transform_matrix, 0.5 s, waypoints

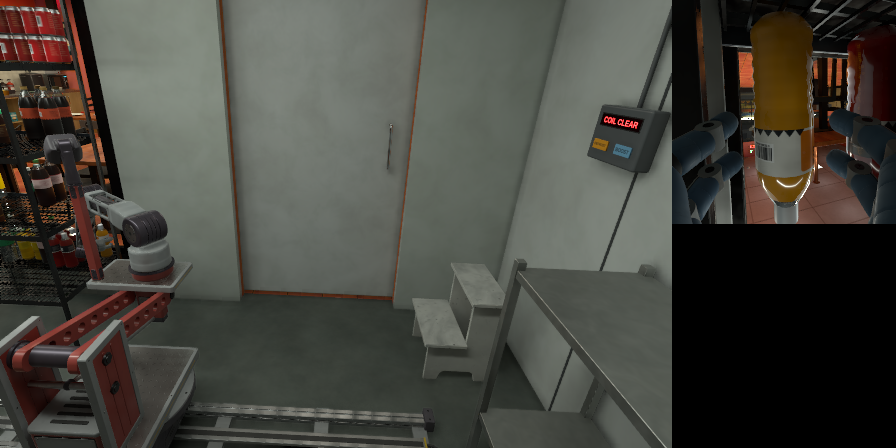R 851 595 426, 92 31 -25, -32 95 0, 71, tips 18 -44 147, 18 44 147, -18 44 147, -18 -44 147. Base. Camera -1012 -782 1398, 92 1 -39, 3 -100 3
matrix: -0.241 -0.320 0.916 0.851 -0.081 0.948 0.309 0.595 -0.967 0.001 -0.254 0.426; gripper: 0.071; thumb: 0.018 -0.044 0.147; index: 0.018 0.044 0.147; middle: -0.018 0.044 0.147; ring: -0.018 -0.044 0.147
base: 0.000 0.000 0.000

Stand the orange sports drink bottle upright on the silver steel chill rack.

matrix: -0.241 -0.325 0.915 0.886 -0.081 0.946 0.315 0.607 -0.967 0.002 -0.254 0.426; gripper: 0.068; thumb: 0.018 -0.042 0.146; index: 0.018 0.042 0.147; middle: -0.018 0.042 0.147; ring: -0.018 -0.042 0.147
base: 0.000 0.000 0.001
